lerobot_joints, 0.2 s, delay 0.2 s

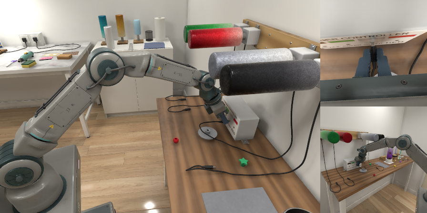R joints -10 46 -10 69 -4 37 22, 799 20 839, 48 -13 -87, -25 -97 0, 11. Torso joints 359. Camera 334 -501 1344, 27 79 -55, 94 -34 -3
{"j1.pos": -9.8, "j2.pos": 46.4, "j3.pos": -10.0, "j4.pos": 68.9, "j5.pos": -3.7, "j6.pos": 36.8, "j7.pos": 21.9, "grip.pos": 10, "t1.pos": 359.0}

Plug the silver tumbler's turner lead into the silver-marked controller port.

{"j1.pos": -8.9, "j2.pos": 48.9, "j3.pos": -9.6, "j4.pos": 64.3, "j5.pos": -3.4, "j6.pos": 38.6, "j7.pos": 21.3, "grip.pos": 0, "t1.pos": 359.0}
